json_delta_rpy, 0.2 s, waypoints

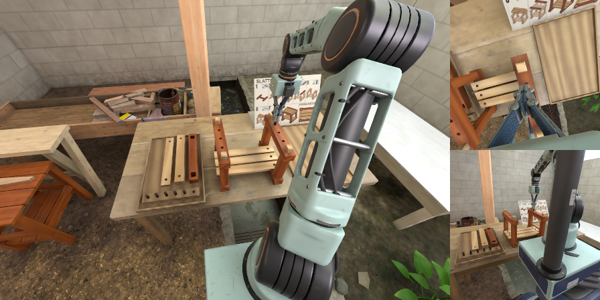R 560 -188 990, 0 0 -100, -1 -100 0, 0. Base. Camera -2 123 1457, 65 -10 -75, -15 -99 0

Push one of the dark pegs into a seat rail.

{"arm": {"position": {"x": -3.9, "y": 35.1, "z": 16.0}, "rotation": {"roll": -0.1, "pitch": -0.1, "yaw": 0.1}}, "base": {"forward": -0.1, "left": 0.0, "turn_left": 0.0}}
